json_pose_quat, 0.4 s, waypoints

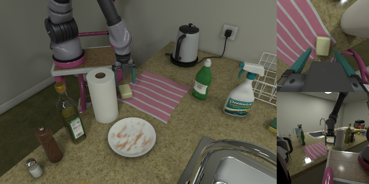R 464 190 78, 0 0 -100, 12 -99 0, 80. Camera 1235 130 683, -74 13 -66, 17 99 0
{"arm": {"position": [0.464, 0.190, 0.078], "rotation": [0.001, -0.998, -0.059, 0.000], "gripper": 0.080}}

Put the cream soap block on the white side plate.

{"arm": {"position": [0.461, 0.191, 0.023], "rotation": [0.001, -0.999, -0.055, 0.001]}}
